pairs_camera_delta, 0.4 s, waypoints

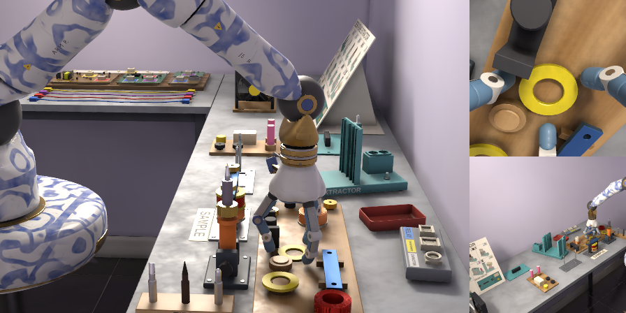R 101 149 1130, -1 95 31, 99 4 -10, 66, tips 0 -41 147, 36 20 147, -35 20 146. Camera 525, 0 -95 -31

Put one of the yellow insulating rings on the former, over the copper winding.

position x=+0 y=+4 z=+2 thumb thumb_x=+0 thumb_y=+1 thumb_z=+1 index index_x=+0 index_y=+0 index_z=+0 middle middle_x=+0 middle_y=+0 middle_z=+0
